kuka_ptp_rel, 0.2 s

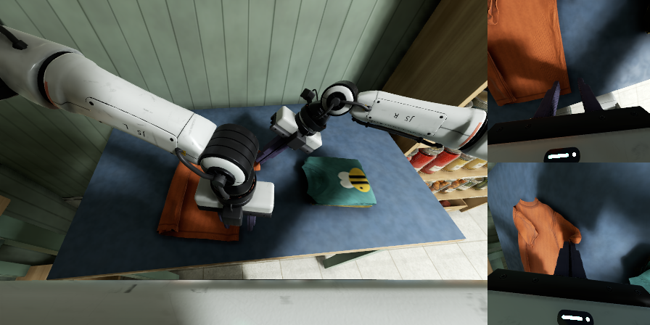R joints 74 41 -86 97 -83 56 59, 480 -51 31, 4 55 -83, -17 -82 -55, 2. L joints 100 13 -108 122 -90 70 100, 285 11 36, -1 -2 -100, -13 -99 2, 42. Torso joints 321. Base. Head 0 54. Camera 143 0 480, 58 0 -81, 0 -100 0

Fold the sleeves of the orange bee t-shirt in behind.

R: GRIP(0.1)
L: PTP_REL {A1 -1.03, A2 -1.46, A3 -1.05, A4 -1.25, A5 -0.93, A6 0.08, A7 0.35}
